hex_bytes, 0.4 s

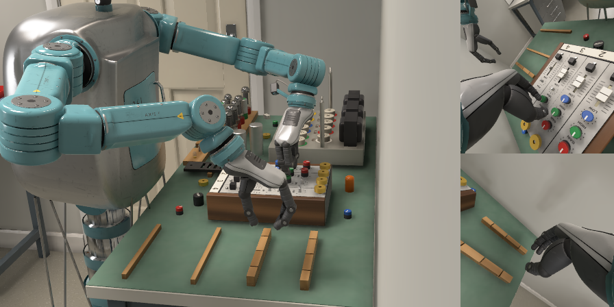R 36 509 988, 0 100 0, 97 1 -23, 30, tips 15 24 124, 24 69 126, 6 69 125. L 108 538 1301, 8 99 14, 45 -16 88, 10, tips 15 -28 124, 16 -63 124, 7 -44 74. Base. Camera 643, -2 36 93, 100 6 0

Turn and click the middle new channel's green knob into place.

800800800800800800B068008008008008008008008008008007EB8877F77FF7FFDF18008008007F67DD80A800800800800800800
